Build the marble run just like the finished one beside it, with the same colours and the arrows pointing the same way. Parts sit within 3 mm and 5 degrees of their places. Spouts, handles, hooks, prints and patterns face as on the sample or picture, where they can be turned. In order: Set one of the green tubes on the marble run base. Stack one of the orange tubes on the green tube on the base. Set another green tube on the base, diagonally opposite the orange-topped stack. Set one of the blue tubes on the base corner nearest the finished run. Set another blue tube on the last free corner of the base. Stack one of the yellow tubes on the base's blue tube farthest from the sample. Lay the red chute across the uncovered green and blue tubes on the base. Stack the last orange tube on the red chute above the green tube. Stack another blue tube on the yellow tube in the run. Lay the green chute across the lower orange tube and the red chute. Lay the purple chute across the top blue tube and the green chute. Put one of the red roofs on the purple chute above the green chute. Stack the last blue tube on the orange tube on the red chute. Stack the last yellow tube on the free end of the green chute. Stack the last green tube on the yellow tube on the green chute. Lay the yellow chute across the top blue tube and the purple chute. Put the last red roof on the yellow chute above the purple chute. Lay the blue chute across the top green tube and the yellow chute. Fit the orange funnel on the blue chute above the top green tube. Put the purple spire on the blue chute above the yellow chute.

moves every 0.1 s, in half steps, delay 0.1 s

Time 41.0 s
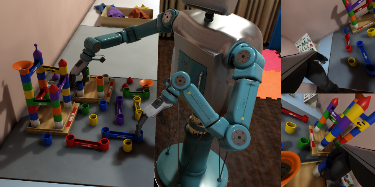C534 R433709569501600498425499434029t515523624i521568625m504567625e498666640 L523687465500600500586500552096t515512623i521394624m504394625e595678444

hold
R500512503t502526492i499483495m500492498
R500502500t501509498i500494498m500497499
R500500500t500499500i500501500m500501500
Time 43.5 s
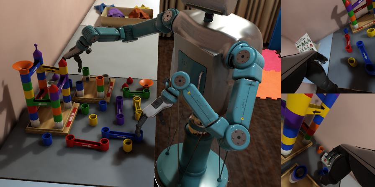C534 R422694582501600498400501502057t515510624i521583625m504582625e494663636 L522687465500600500585500552096t515512623i521394624m504394625e595678444

R488514513502538501500
R488516513500538500500
R486516512500536500500
R488516513502536501500
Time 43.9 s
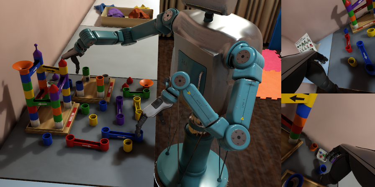C534 R419696584500600499403501526057t515510624i521583625m504582625e492666631 L522687465500600500585500552096t515512623i521394624m504394625e595678444

R488516513503538500500
R489518514501538498500
R490518513500536500500
R489518514502536501500
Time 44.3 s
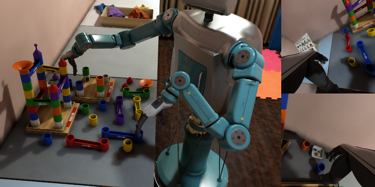C534 R416700588501600499416501554057t515510624i521583625m504582625e490667624 L522687465500600500585500552096t515512623i521394624m504394625e595678444

R488518516502538501500
R488520516500538500500
R490522517501536498500e490494470
R490524517501536498500
